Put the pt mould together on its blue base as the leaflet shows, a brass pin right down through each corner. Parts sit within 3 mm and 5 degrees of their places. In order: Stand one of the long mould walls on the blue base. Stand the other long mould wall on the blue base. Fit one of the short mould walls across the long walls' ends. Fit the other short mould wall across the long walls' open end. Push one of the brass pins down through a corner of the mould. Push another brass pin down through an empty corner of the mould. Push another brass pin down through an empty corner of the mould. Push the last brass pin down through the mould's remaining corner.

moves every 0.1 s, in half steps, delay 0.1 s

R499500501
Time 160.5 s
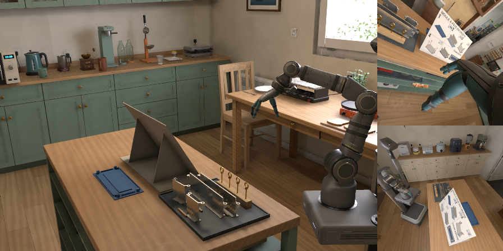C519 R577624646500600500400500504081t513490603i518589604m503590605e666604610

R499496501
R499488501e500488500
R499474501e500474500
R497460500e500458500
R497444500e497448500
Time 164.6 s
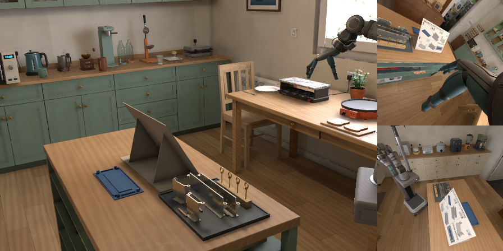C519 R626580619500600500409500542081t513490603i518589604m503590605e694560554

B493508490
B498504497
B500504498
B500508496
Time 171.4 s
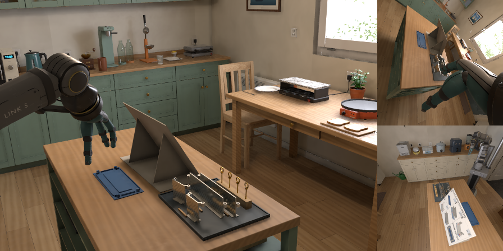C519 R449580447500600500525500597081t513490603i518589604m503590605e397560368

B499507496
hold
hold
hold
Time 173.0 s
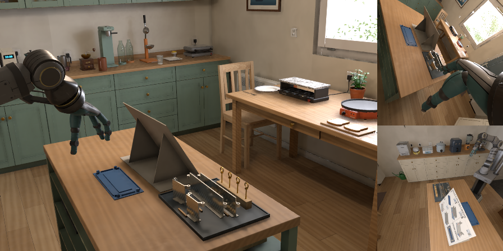C519 R441580463500600500551500586081t513490603i518589604m503590605e370560398

B544559429
B545560429
B544560430
B542558432
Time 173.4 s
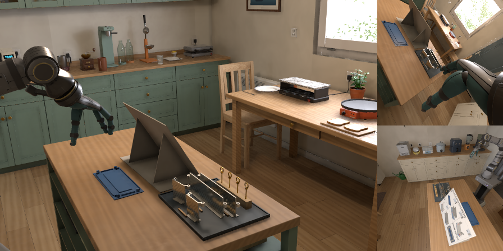C519 R439580475500600500567500574081t513490603i518589604m503590605e356560426

B540555435
B538551439
B535547444
B530543450
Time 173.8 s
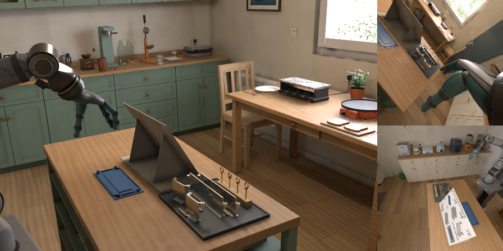C519 R440580487500600500580500561081t513490603i518589604m503590605e349560454

B526537457
B521530465
B516523473
B510516482
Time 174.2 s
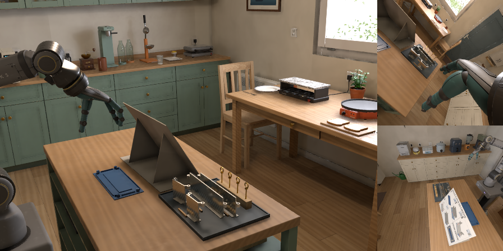C519 R442580494500600500586500551081t513490603i518589604m503590605e347560474

B506509490
hold
hold
hold
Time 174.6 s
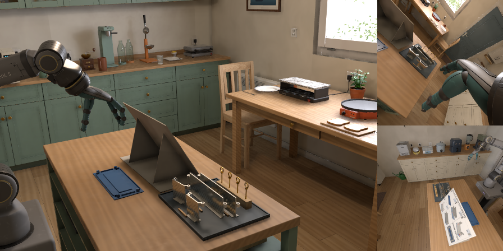C519 R442580495500600500587500549081t513490603i518589604m503590605e347560479

hold
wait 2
R507500504
R518498510496502499500
R537496522494504498500
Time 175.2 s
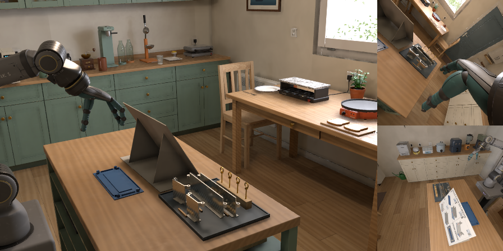C519 R442580495500600500587500549081t513490603i518589604m503590605e347560479

R556494536490504496500
R580496552487506494500
R599504569485504492500
R617514588484504491500
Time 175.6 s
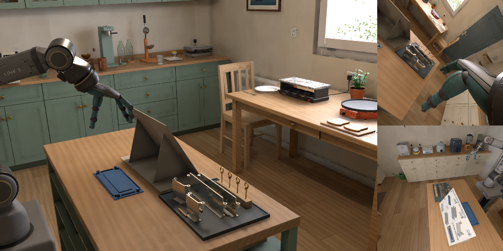C519 R449579499502600496588501547081t513490603i518589604m503590605e353557483

R631530605485502490500
R642548620487500491500
R648570634490498491500e629514587
R649592643494496492500e634530584
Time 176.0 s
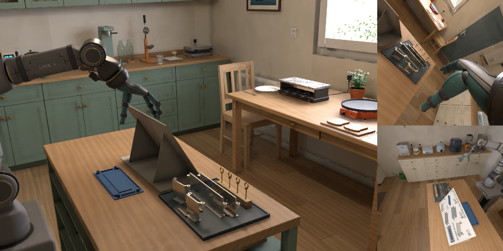C519 R467582513506599487589501545081t513490603i518589604m503590605e368555494

R643616646500496494500e636546575
R635634643507494498500e634562568
R622648637511494499500e628574560
R604654627516496500500e617582552
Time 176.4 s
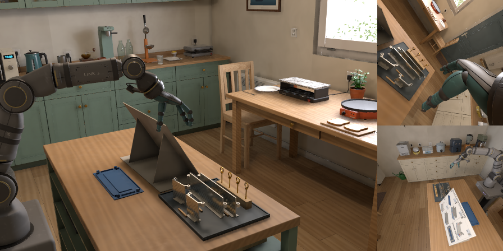C519 R489597535509598485588500547081t513490603i518589604m503590605e389561506

R588654612519498503500e602584542
R572646596520500504500e587584534
R557632580520500504500e574578525
R543612563519502503500
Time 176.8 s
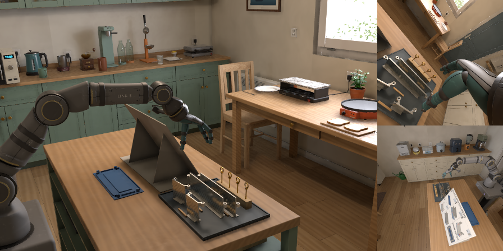C519 R504620553507599493588498548081t513490603i518589604m503590605e406574514

R531588543516502503500
R520560529511502502500
R512534516
R506516508
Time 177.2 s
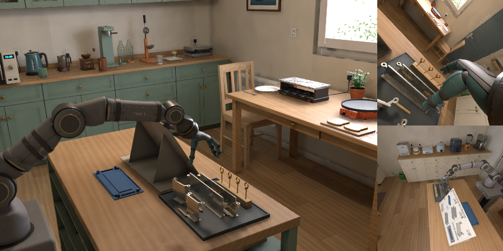C519 R509635562504600501588496547081t513490603i518589604m503590605e413583516

hold
hold
hold
R499512499t500504501i500497501m500496500
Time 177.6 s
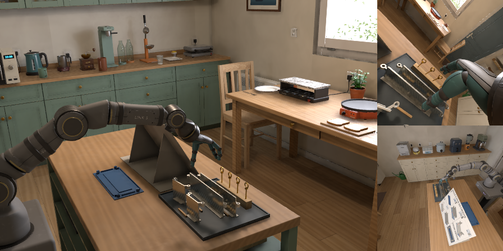C519 R510637563505600502588495547081t513490603i518589604m503590605e414584517

R499528499t500509501i500491501m500490500
R499556499t500511501i500489501m500488500
R500576497t500513500i500488500m500488500
R500578497t500511500i500490500m500488500
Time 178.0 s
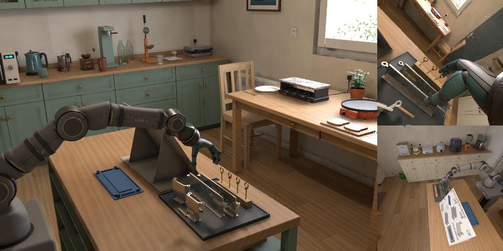C519 R510642563505600502588495547067t513499605i518579606m503579605e415585517

R500564497t500511500i500489500m500488500
R501540499t500513500i500489500m500488500
Rt500512500i500489500m500488500
Rt500510500i500492500m500495500
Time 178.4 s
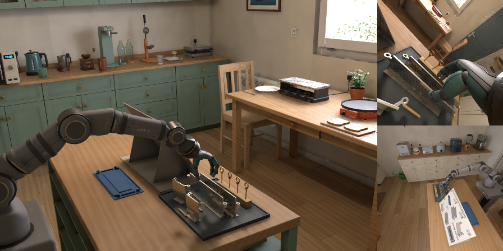C519 R510652563505600502588495547038t513514605i518565606m503564605e416587517

Rt500503500i500494500m500495500
Rt500503500i500496500m500496500
Rt500503499i500496499m500498499
Rt501512497i500491498m500495499
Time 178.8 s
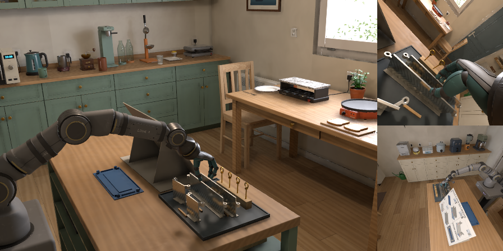C519 R510652563505600502588495547025t513520605i518557606m504558605e416588517

Rt500501500i500499500m500499500
Ri500502501
Ri500504501
Rm500501500
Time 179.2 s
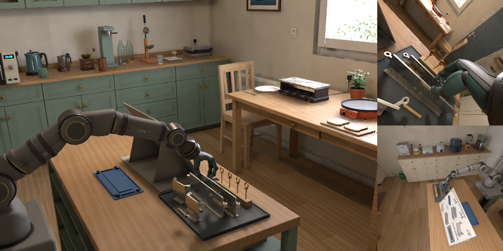C519 R510652563505600502588495547020t513523604i518555605m504556605e416588517

hold
R499500499t500501500i500499500m500499500
R500508500m500499500
R500520500
R499538501
R499550501
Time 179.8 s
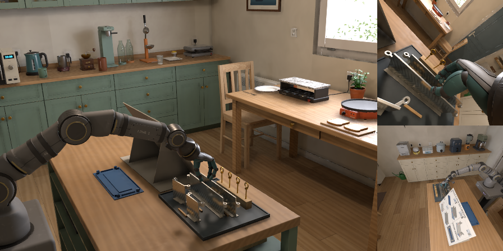C519 R510654563505600502588495547020t513523604i518555606m504556605e416588517

R499552501
R500544500
R500528500
hold
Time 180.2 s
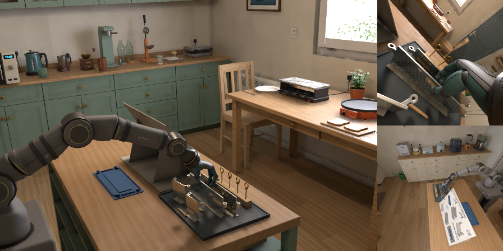C519 R510661563505600502588495547019t513523604i518555606m504555605e418590518

hold
hold
hold
R500500497503500500500t500503500i500496500m500498500
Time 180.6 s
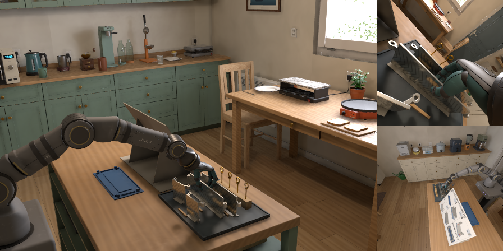C519 R510662563505600502588495547019t513523604i518555606m504555605e418591518

R500502497t500505500i500494500m500496500
Ri500494500m500496500
Rt500505500i500494500m500496500
Rt500504500i500494500m500496500
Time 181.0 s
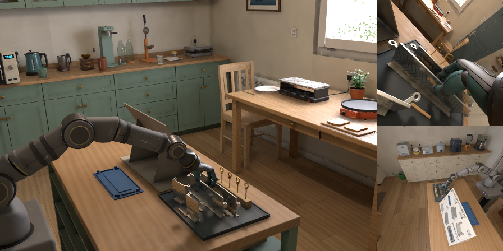C519 R510663563505600503588494547010t513528604i518550606m504551605e418591517

Rt500504500i500494500m500496501
Rt500505500i500494499m500496500
Rt500505500i500497499m500495500
Rt500501500i500496499m500498500
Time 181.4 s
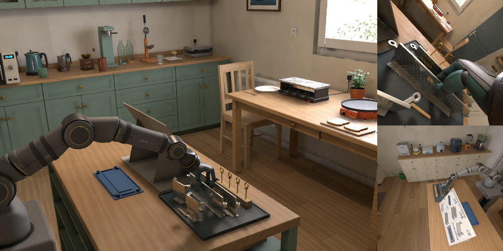C519 R510663563505600503588494547002t513531605i518545606m504546605e418591517

Rt500505498i499494498m500499499
Rt501508496i499492497m500498498
hold
R500496500t501509497i499492497m500498499
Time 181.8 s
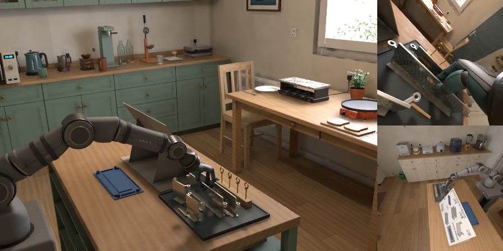C519 R510663563505600503588494547000t513532604i518544606m503545605e418591517

R500486500
R500472500
R499452499
R497438497
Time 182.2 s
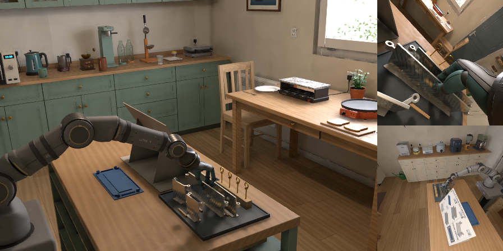C519 R510661563505600503588494547000t513531604i517543606m503545605e418590517

R494424498
R490418496
R481412497
R470410495
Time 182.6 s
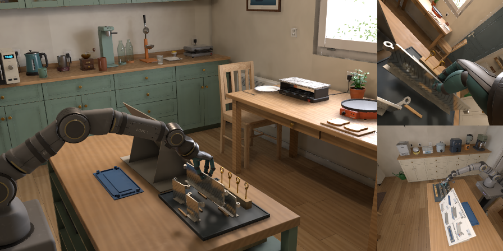C519 R509650563505600504588494547000t512531604i517543606m503545605e416586517

R451412494
R430420491500502497500
R404442487
R382466486501502496500
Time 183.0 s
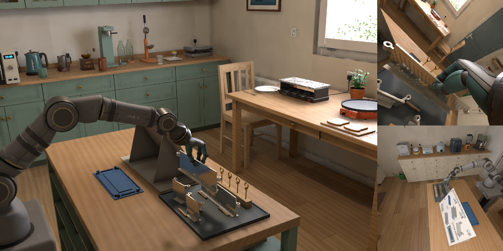C519 R502638562506600504588493547000t512531604i517543606m503545605e409577515

R365494493
R356514506501502496500
R354528526500504497500
R357534544501504496500
